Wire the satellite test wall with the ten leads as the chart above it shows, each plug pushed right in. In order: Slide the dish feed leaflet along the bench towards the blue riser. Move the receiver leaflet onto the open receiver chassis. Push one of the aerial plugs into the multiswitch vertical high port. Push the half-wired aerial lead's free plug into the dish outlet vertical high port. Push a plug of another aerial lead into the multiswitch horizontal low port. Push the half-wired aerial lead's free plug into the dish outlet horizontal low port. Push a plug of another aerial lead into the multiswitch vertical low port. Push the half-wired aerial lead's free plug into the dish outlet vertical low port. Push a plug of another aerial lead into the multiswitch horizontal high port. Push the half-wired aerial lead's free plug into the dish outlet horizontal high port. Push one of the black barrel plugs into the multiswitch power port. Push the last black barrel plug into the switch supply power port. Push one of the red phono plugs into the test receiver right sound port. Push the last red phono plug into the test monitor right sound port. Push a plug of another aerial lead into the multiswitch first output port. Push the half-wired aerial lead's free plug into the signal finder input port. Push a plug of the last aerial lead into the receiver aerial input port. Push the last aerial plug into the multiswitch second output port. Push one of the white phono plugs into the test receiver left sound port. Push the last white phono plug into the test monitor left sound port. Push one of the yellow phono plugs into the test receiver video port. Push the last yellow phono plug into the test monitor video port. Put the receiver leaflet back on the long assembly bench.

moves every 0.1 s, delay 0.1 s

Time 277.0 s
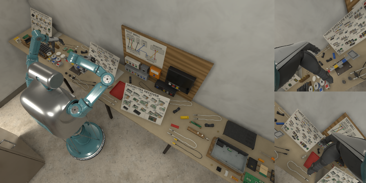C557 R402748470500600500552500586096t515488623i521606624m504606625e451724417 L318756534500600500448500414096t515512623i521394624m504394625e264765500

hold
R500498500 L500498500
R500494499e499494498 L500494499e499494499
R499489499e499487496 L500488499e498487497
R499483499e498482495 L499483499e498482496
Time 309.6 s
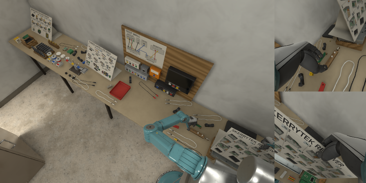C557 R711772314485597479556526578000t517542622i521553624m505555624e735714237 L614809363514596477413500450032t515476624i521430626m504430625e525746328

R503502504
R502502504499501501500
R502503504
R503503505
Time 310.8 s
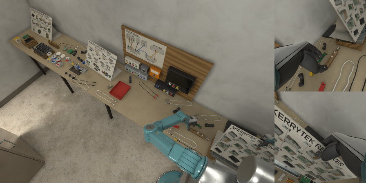C557 R714775319482595476556530577000t517542622i521554624m505555624e734715242 L614809363514596477413500450032t515476624i521430626m504430625e525746328

R501500501
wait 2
R500500500t503516493i499486493m500495498
Rt501504499i500497499m500499500
Rt500499500i500501500m500501500
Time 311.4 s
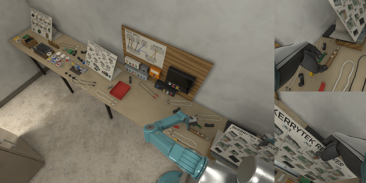C557 R714776319483595476557530577000t517542622i522554624m505556624e733715243 L614809363514596477413500450032t515476624i521430626m504430625e525746328

Rt500499500i499501500m500501500
Rt500498499i499501499m500502499
Rt500498500i500502500m500502500
Rt500491501i500507500m500508500
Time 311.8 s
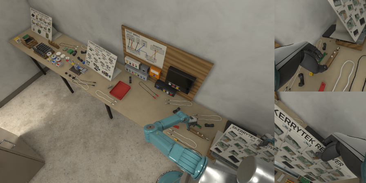C557 R714776319483595476556530577002t517540623i521557624m505558624e733715243 L614809363514596477413500450032t515476624i521430626m504430625e525746328

Rt499486502i500515501m500512501
Rt499486502i500512501m499510501
Rt499491501i500507501
hold
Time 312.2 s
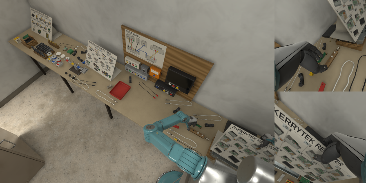C557 R714776319483595476556530577026t516528624i521569625m505568625e733715243 L614809363514596477413500450032t515476624i521430626m504430625e525746328

Rt500498500
hold
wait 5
R500499500
R500497502
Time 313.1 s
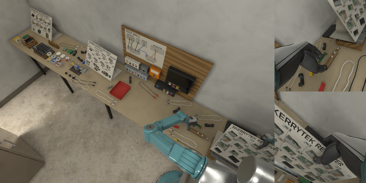C557 R714776319483595476557530577031t515524624i521570626m504570625e733715243 L614809363514596477413500450032t515476624i521430626m504430625e525746328

R501493504
R503487508500499500500
R505481512499498500500
R506477515499498500500
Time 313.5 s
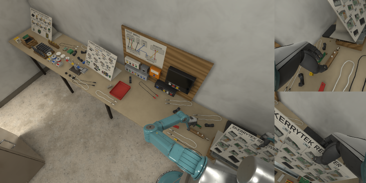C557 R715773321483595476556530577031t515524624i521570626m504570625e733714244 L614809363514596477413500450032t515476624i521430626m504430625e525746328

R506475515500498500500
R503475510500498500500
R497477501
R489481487500499500500
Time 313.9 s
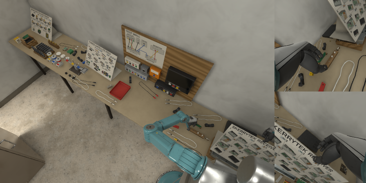C557 R717762327483595474553531579031t515524624i521570626m504570625e732709249 L614810363514596477413500450032t515476624i521430626m504430625e525746328

R482485474
R477489466
R477491466
R483494474
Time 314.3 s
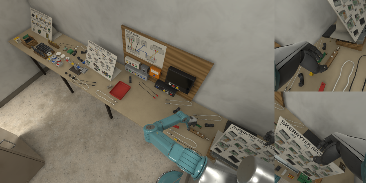C557 R710755317484595475553530579031t515524624i521570626m504570625e735706242 L614809363514596477413500450032t515476624i521430626m504430625e525746328

R489496483
hold
hold
R500500500
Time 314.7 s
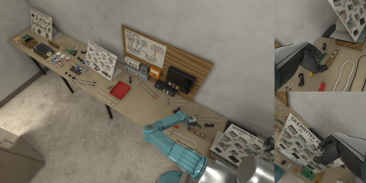C557 R705754309484595475553530579031t515524624i521570626m504570625e736705238 L614809363514596477413500450032t515476624i521430626m504430625e525746328

hold
hold
R498501500500500502500
R495502500500502505500
R491502499500504508500e501500497
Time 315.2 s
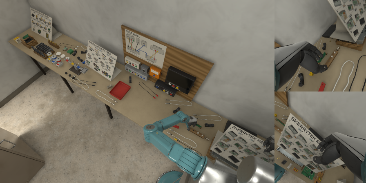C557 R704754309482595474552531579031t515524624i521570626m504570625e736706238 L614809363514596477413500450032t515476624i521430626m504430625e525746328

R485503498500506511500e501499497
R480503498500508515500e501501496
R476502498499510519500e501503496
R472500498498512523500e501505495
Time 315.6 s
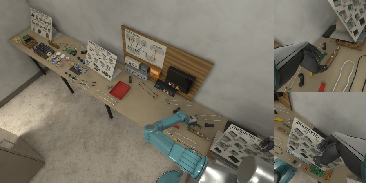C557 R698755309465591476553540575031t515524624i521570626m504570625e737706237 L614809363514596477413500450032t515476624i521430626m504430625e525746328

R469497499497515526500e501507494
R467492500495518530500e501505494
R466487501493521533500e502506491
R468482503491524535500e501508492
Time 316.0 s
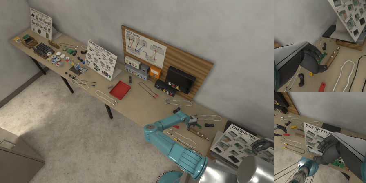C557 R683752308430569484548563561031t515524624i521570626m504570625e737708234 L614809363514596477413500450032t515476624i521430626m504430625e525746328

R471476506488526538500e501508491
R476471509485528541500e501508490
R482466513482530543500e501508489
R491464517478532546500e501508488
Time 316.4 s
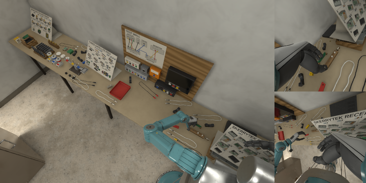C557 R669740312403520510522592532031t515524624i521570626m504570625e738711231 L614809363514596477413500450032t515476624i521430626m504430625e525746328

R501464521475532548500e501508487
R512468525474533550500e500508489
R522474529472534551500e500508489
R532484530471535551500e500507489
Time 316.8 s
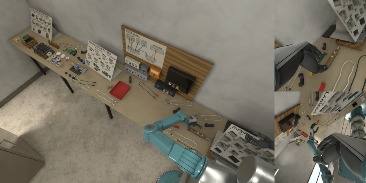C557 R671721325432464564452588498032t515524624i521570626m504570625e738715225 L614810363514596477413500450032t515476624i521430626m504430625e525746328

R539496529471535549500e500505491
R542507526471534546500
R542515522471534544500
R541521517472533543500
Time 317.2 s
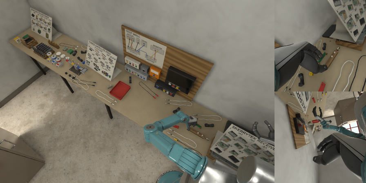C557 R688720337492472596409542505032t515524624i521570626m504570625e738716222 L614809363514596477413500450032t515476624i521430626m504430625e525746328

R539525512473533542500
R536526506473533543500
R530526501475533544500
R523526496476533543500e499497512
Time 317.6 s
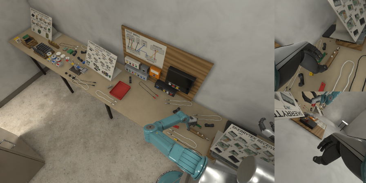C557 R707733342542525587411491545032t515524624i521570626m504570625e738717224 L614809363514596477413500450032t515476624i521430626m504430625e525746328

R516525490477533541500e499493514
R510522486479533539500e499494512
R504519482480533536500e499496511
R499517480481532532500e498497513
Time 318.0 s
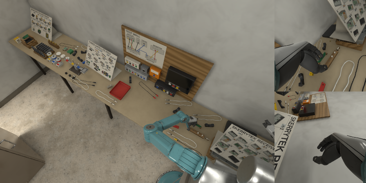C557 R715745337543577547458471586032t515524624i521570626m504570625e737715229 L614809363514596477413500450032t515476624i521430626m504430625e525746328

R495514478482530528500e498496512
R493511477482528524500e499494510
R492507476483526520500
R491505477484524517500
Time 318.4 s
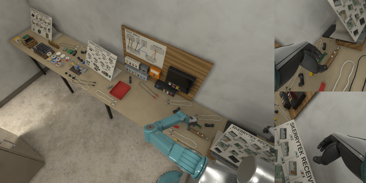C557 R712753324513599504516494599032t515524624i521570626m504570625e736713234 L614810363514596477413500450032t515476624i521430626m504430625e525746328

R491503479486521513500
R492501480487518510500
R493500483489515508500
R494499486491512506500
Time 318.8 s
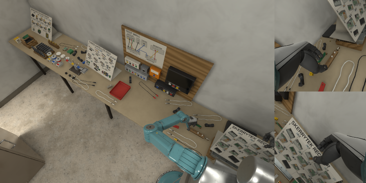C557 R707754315494599485541516590032t515524624i521570626m504570625e736713237 L614809363514596477413500450032t515476624i521430626m504430625e525746328

R495499488492509504500
R497499492494506503500
R498499496497504501500
hold
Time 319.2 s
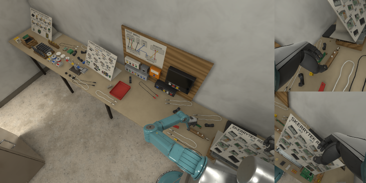C557 R705754309484595475552530580032t515524624i521570626m504570625e735712239 L614809363514596477413500450032t515476624i521430626m504430625e525746328

hold
R500500500
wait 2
Lt500503501i500496501m500503499
Lt500513502i498485502m501516488
Lt500526501i496473500m501524471
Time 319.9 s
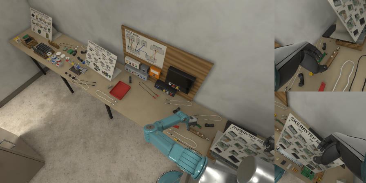C557 R705753309484595475553530579032t515524624i521570626m504570625e735712239 L614809363514596477413500450033t515477624i521429626m504430625e525746328

Lt500530498i495472497m502523460
Lt500524497i496480496m501509465
Lm501502482
Li499496499m500502493
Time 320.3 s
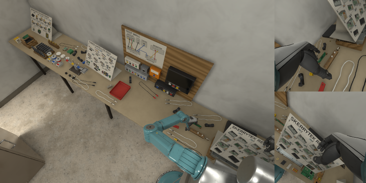C557 R705753309484595475553530579032t515524624i521570626m504570625e735712239 L614809363514596477413500450065t515507624i516399625m506457584e525746328

Lm500501495
hold
Rt500499500i500501500
Rt499492502i499509502m500492495
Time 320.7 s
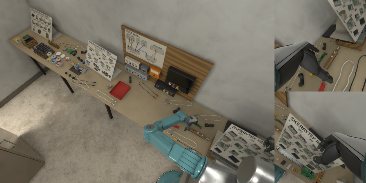C557 R705753309484595475553530579032t515524624i521570626m504570625e735712239 L614809363514596477413500450072t515512623i515394624m506457575e525746328

Rt499480502i497522502m501481480
Rt500471500i495527500m502475462
Rt500472497i495525496m502483457
hold
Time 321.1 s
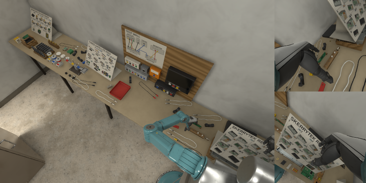C557 R705753309484595475553530579050t515506627i518591628m505550605e735712239 L614809363514596477413500450072t515512623i515394624m506457574e525746328

Rm500498489
Rt501497499m500500496
hold
hold
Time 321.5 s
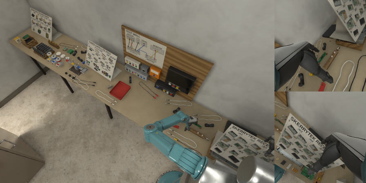C557 R705753309484595475553530579071t515488623i515605624m506543576e735712239 L614809363514596477413500450072t515512623i515394624m506457574e525746328

hold
R493499499502496502500t500507502i500498501 L502491498500501500500t500493502i500508502
R484498498505491504500t500513502i500493502 L505479496t500487502i500514502
R473496497509485506500t500515500i500489501 L510463493500503500500t500485500i500517497
R463494496512479509500t500512497i500487500 L513450490500504500500t500488497i500512493
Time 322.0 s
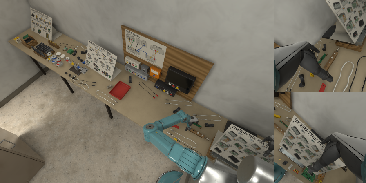C557 R700753309482596478544527585061t516497625i515601625m506544574e736713236 L615803362513596477413500451058t515503625i516405626m506457574e524743330

R456493496513475513500t500509492i500489495e503507485 L515442489500505500500t500491492i500511486
R454493496513473515500t500510486i500489488 L515442489500505501500t500490486i500511486
R455493496511473516500t500510485i500488483 L512453491t501490486i501510490
R458494497508475516500t501511489i501490487 L509466494500502500500t501489489i501510495
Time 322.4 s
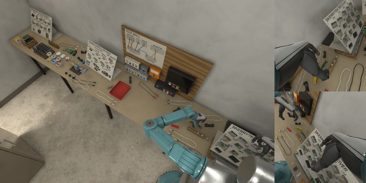C557 R683750308473595487511516598040t516509617i515585620m506544574e737716232 L621782358511597477410500456037t515491617i516421612m506457574e525739334

R468495498506481513500t501512495i501490494 L505481497t501488495i501509499
R479496499503487510500t501510498i501490499 L502493499499501500500i501505500
R489498499t500506500i500497500 L500499500499501500500t501491499i501505500
R496500500501498502500t500503499i501496498m500500498 L500500500t500502499i501502499
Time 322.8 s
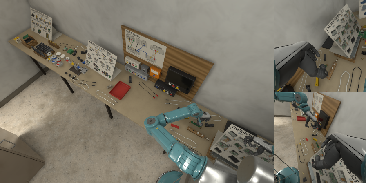C557 R669748307460590486480507598020t517523607i517572608m506544574e735720232 L623772356511597477409500458018t517477607i517431608m506457574e527737337

Rt499495500i500497500m500500499 Lt500497498i501508497m500500498
R501500500500500500500t501500500i500495500m500500501 Lt500502500i500502500m501500500
Rt500502500i500497501m500500501 Lt500498500m500500501
Lt501498500 B500502500
